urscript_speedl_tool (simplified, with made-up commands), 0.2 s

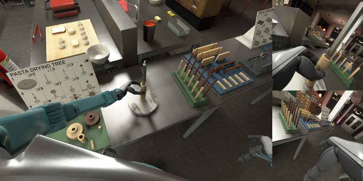R 447 574 125, -12 98 12, 71 0 70, 96, tips 15 -12 123, 21 106 124, 4 106 125. L 37 619 457, 93 36 0, 0 0 -100, 28, tips 15 -24 124, 21 -67 125, 3 -67 126. Base. Camera 768, 0 81 59, 100 0 0

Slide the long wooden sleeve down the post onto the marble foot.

right: speedl(in_tool([0.000, 0.000, 0.000, 0.00, 0.00, 0.00]), a=5)
right: rq_move(0)
right: set_thumb([0.000, 0.000, 0.000])
right: set_index([0.000, 0.000, 0.000])
right: set_middle([0.000, 0.000, 0.000])
left: speedl(in_tool([-0.001, -0.001, -0.001, 0.00, 0.00, 0.00]), a=5)
left: rq_move(176)
left: set_thumb([0.001, 0.031, 0.005])
left: set_index([0.001, -0.020, 0.005])
left: set_middle([0.000, -0.015, 0.005])
set_base([0.000, 0.000, 0.00])
